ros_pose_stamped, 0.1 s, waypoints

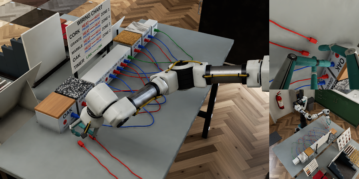R 713 50 73, 41 -20 -89, 81 -37 45, 38, tips 0 37 173, 17 9 200, -17 9 200. Base. Camera 246 740 936, 28 -73 -62, -93 -36 0
pose: {position: {x: 0.7127, y: 0.0500, z: 0.0728}, orientation: {x: 0.819, y: 0.525, z: 0.122, w: 0.197}}
gripper: {position: 0.0378}
thumb: {thumb_x: 0.0000, thumb_y: 0.0371, thumb_z: 0.1730}
index: {index_x: 0.0171, index_y: 0.0094, index_z: 0.1995}
middle: {middle_x: -0.0168, middle_y: 0.0095, middle_z: 0.1996}
base: {forward: 0.0000, left: 0.0000, turn_left: 0.000}

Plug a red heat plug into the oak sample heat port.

pose: {position: {x: 0.7115, y: 0.0625, z: 0.0713}, orientation: {x: 0.820, y: 0.523, z: 0.123, w: 0.197}}
gripper: {position: 0.0377}
thumb: {thumb_x: 0.0000, thumb_y: 0.0373, thumb_z: 0.1722}
index: {index_x: 0.0172, index_y: 0.0095, index_z: 0.1995}
middle: {middle_x: -0.0170, middle_y: 0.0096, middle_z: 0.1997}
